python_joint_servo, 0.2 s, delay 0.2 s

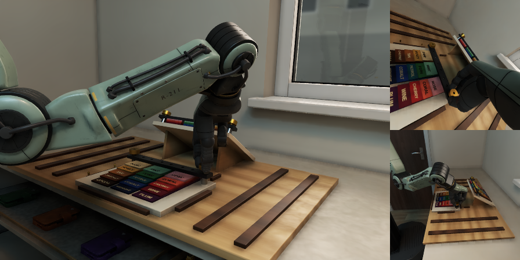R joints 56 21 96 38 -105 -65, 468 -348 76, 0 1 -100, 92 39 0, 17, tips 19 39 148, 31 74 150, 8 74 149, -13 51 68. Torso joints 640. Camera -167 -533 277, 93 31 -20, 32 -95 3
arm.servo_j([0.974, 0.362, 1.669, 0.658, -1.829, -1.131])
arm.gripper.move(0.017)
arm.move_thumb(0.019, 0.039, 0.148)
arm.move_index(0.031, 0.074, 0.150)
arm.move_middle(0.008, 0.074, 0.149)
arm.move_ring(-0.013, 0.051, 0.068)
torso.move(0.640)

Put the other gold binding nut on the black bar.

arm.servo_j([0.904, 0.187, 1.924, 0.364, -1.563, -0.523])
arm.gripper.move(0.002)
arm.move_thumb(0.021, 0.046, 0.146)
arm.move_index(0.030, 0.069, 0.148)
arm.move_middle(0.008, 0.071, 0.147)
